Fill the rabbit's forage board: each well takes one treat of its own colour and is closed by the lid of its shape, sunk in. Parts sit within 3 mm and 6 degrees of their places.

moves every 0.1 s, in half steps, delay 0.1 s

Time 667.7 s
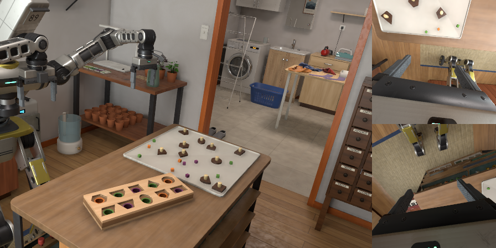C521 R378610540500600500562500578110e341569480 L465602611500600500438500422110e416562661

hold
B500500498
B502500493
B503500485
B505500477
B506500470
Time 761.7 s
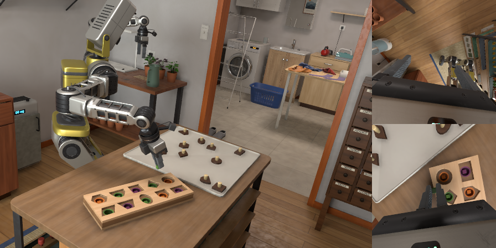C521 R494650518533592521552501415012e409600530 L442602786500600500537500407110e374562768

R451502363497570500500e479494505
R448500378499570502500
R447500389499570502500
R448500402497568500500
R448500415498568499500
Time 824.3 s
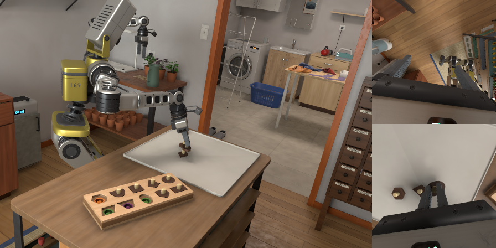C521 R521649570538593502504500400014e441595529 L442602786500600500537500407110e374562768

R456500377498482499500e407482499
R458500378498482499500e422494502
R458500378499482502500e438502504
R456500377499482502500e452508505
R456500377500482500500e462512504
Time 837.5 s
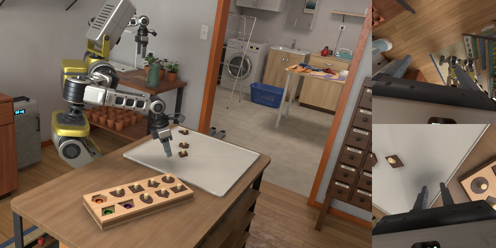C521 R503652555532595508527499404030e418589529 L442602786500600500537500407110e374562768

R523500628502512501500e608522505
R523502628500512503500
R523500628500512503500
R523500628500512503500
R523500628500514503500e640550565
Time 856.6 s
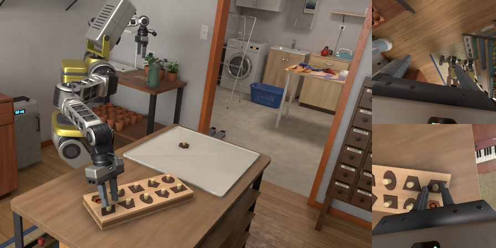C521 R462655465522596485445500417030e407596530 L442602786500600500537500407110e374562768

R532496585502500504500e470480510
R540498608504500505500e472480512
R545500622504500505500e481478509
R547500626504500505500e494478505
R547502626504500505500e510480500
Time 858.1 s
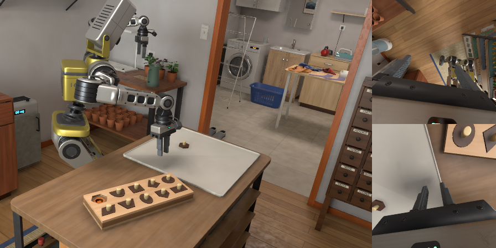C521 R498653555508599494444499417030e429589528 L442602786500600500537500407110e374562768

R547502626505500506500
R547502626
R545500625505500504500
R543502621504500505500
R543506613504500505500
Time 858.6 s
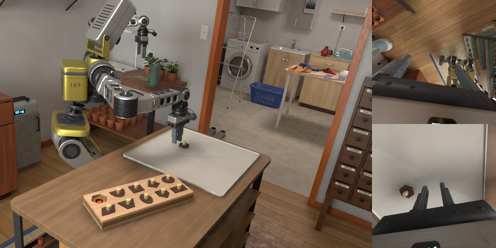C521 R512653589503600497444500417030e462601536 L442602786500600500537500407110e374562768

R536516596505500504500
R525524570503500502500
R515526541
R505520516
R500512503
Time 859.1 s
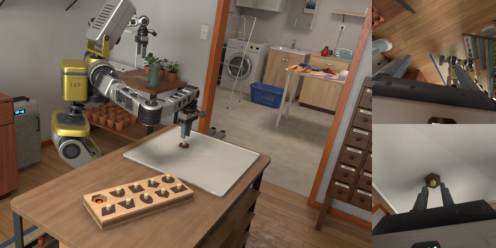C521 R521657611500600500444500417030e481610551 L442602786500600500537500407110e374562768

hold
hold
hold
R500510500
R500522500
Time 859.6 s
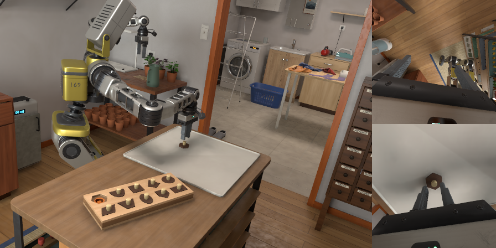C521 R521659611500600500444500417030e481611551 L442602786500600500537500407110e374562768

R500532500e500500500
R500534500
R500526500
R498516499
R498508499
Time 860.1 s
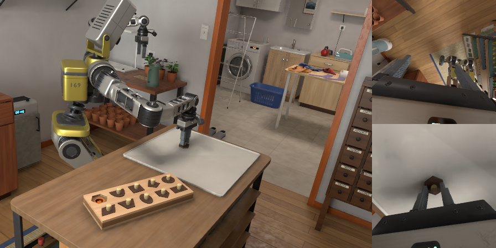C521 R521666611500600500444500417030e480612551 L442602786500600500537500407110e374562768

hold
hold
hold
R500500500500500500470
hold
hold
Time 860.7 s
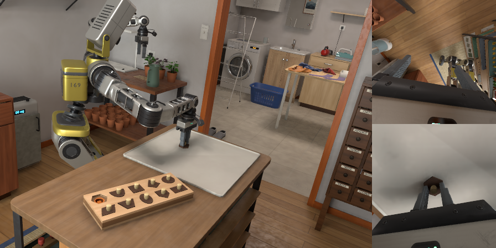C521 R520667611500600500444500417015e480612551 L442602786500600500537500407110e374562768

hold
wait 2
R500480500
R500460500
R500444497
R497438490500502500500
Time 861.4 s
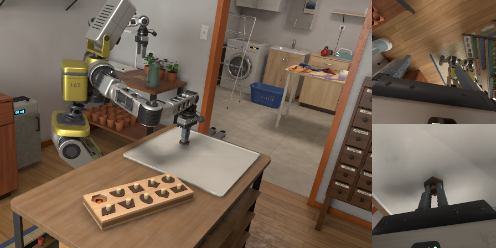C521 R520661611500600500444500417014e480611551 L442602786500600500537500407110e374562768

R484446468500506500500
R471460442500510500500
R458478412502514501500
R448492395500516503500
R442498386499518502500
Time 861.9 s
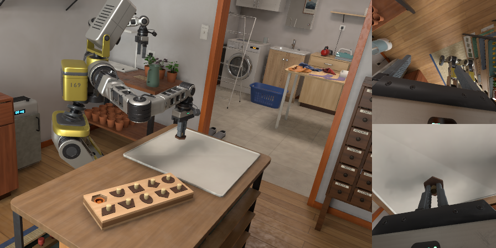C521 R513651596500600501437501422014e471604542 L442602786500600500537500407110e374562768

R443498384499518502500
R443500384500518500500
R443500384500518500500e378458473
R443500384499520502500
R444500387499520502500
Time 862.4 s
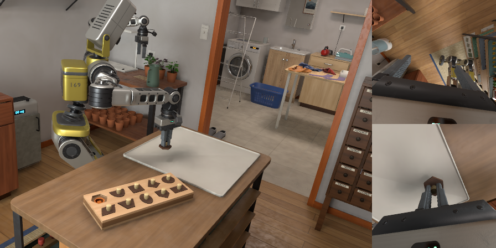C521 R497650565500600501425500434014e438591529 L442602786500600500537500407110e374562768

R443500384500518500500
R443500384500518500500
R443500384498518499500e422490515
R445500385497518500500e432496515
R445498385499518502500e445498514
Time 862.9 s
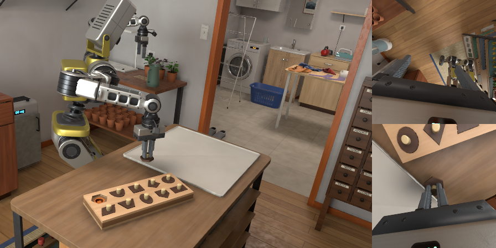C521 R480651534500600500415501448014e411585531 L442602786500600500537500407110e374562768

R445498385500520500500e456500513
R442500386500520500500e469504509
R442500386499518502500e478506506
R443500384497518500500
R445502385497518500500
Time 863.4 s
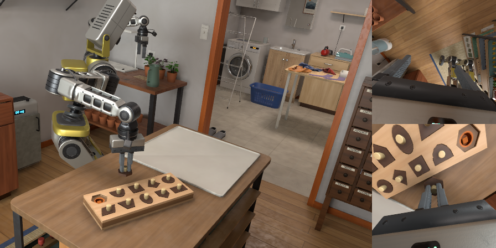C521 R464650504500600501407500464014e400586534 L442602786500600500537500407110e374562768

R449506393497518500500
R457510407499516502500
R468518429500512500500
R480524453498506499500
R490520476497502500500
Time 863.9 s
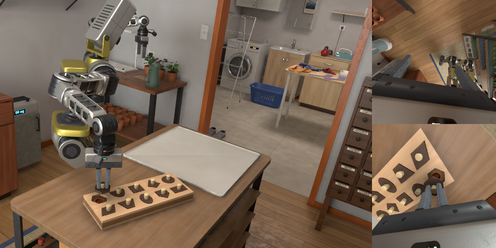C521 R451654480500600501403500477014e403589533 L442602786500600500537500407110e374562768

R499512492
R501506498
hold
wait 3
R500504500500502500500
R500510500e498512499
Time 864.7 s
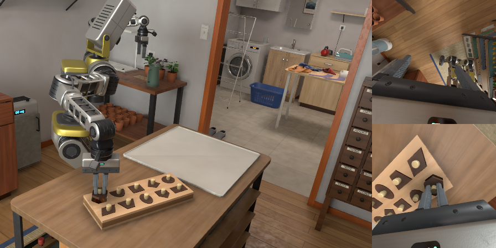C521 R451656478500600500403500478014e404590532 L442602786500600500537500407110e374562768

R500514500
R499516502
R499516502
R500514500
R501512498
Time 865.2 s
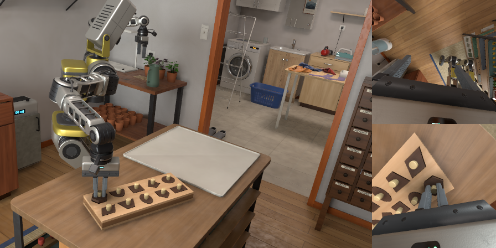C521 R450660478500600500402500479014e404592532 L442602786500600500537500407110e374562768

R500510500
hold
hold
hold
R501500498500500500540
